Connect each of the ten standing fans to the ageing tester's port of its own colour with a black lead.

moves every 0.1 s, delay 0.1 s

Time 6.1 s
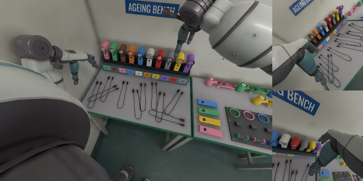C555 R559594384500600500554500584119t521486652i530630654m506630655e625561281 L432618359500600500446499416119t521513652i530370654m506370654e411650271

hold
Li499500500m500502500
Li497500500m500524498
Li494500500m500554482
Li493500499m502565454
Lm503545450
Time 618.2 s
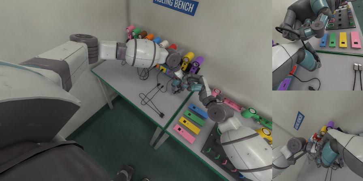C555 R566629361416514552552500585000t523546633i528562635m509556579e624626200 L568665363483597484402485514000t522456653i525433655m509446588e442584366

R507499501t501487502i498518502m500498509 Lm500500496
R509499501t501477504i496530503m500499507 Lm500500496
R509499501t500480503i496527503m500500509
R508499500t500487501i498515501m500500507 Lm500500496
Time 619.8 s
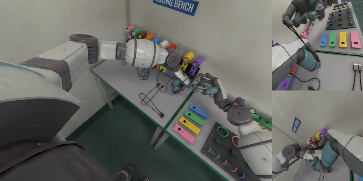C555 R587630355416519551551499586032t524522636i524595638m509554593e634616192 L568665363483597484402485514000t521456653i525433655m509444579e442583366

R520534504488497479500e530462516 L500493494509511503500
R514536511487496477500 L500488489515517504500
R512537512486497477500 L499484487519521505500e515478509
R508532512488497479500 L498481484522524507500
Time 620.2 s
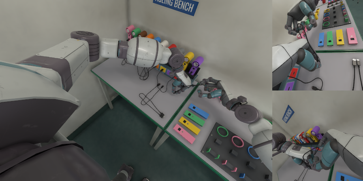C556 R595645356423549541547499588032t524522636i524595638m509554593e642604199 L567662360478598502406478528000t521456653i525433655m509444579e446578368

R506525510491498483500 L498481484522525507500
R503514506495499490500 L498488489515517505500
R501506502
L500499500
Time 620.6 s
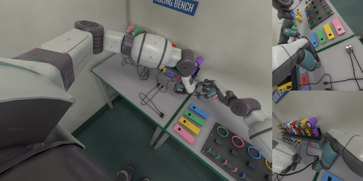C555 R597655359433567534545500589032t524522636i524595638m509554593e641605205 L566656357476591533419462544000t521456653i525433655m509444579e451572371

hold
hold
hold
hold
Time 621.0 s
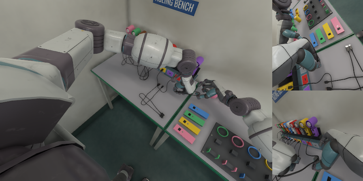C555 R598654359434567534545500589032t524522636i524595638m509554593e642605205 L566656357476591533419462544000t521456653i525433655m509444579e451572370

L500500499
hold
hold
hold
R501504501498500497500 L499493494510511503500
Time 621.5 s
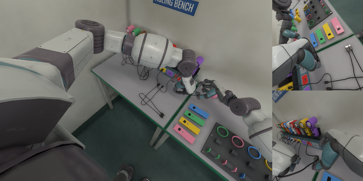C555 R597654359434567534545500589032t524522636i524595638m509554593e641605205 L566656357476591533419462544000t521456653i525433655m509444579e451572370

R502507502497499495500 L497487488520523506500
L497482484526529507500e523476505
R501502500 L495484486526528508500
L495485488526528508500
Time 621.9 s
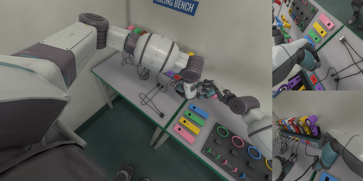C555 R598656360436571531544500590032t524522636i524595638m509554593e641605206 L565649353486574566440440554000t521456653i525433655m509444579e458564372

L494487490526528508500
R500500501 L494489493526528508500
L493491496525528508500
L493495501525528508500e512483501
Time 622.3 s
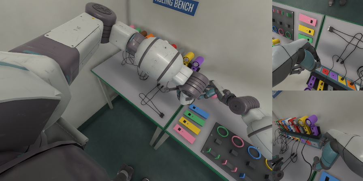C555 R598657360436571531544500590032t524522636i524595638m509554593e641605207 L564643351511545589469417546000t521456653i525433655m509444579e465558373

L494500508525527508500e508484501
L496514523520521506500e500493501
L499528537513514504500e491503501
L499538547506507502500e487509500
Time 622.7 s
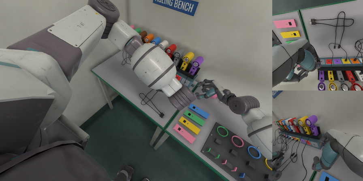C555 R598657360436571531544500590032t524522636i524595638m509554593e641605207 L564647360536521591488405527000t521456653i525433655m509444579e465555374

L499539550
L496538550
L494535547
L494522531
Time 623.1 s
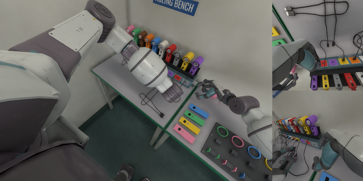C555 R598657360436571531544500590032t524522636i524595638m509554593e641605207 L563662379538519590489404525000t521456653i525433655m509444579e460560373

R500499500 L497509513
hold
hold
hold
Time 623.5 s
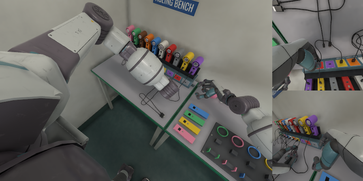C555 R598657360436571531544500590032t524522636i524595638m509554593e641605207 L562665383538520590489404526000t521456653i525433655m509444579e459560373

hold
L500500501
hold
hold
hold
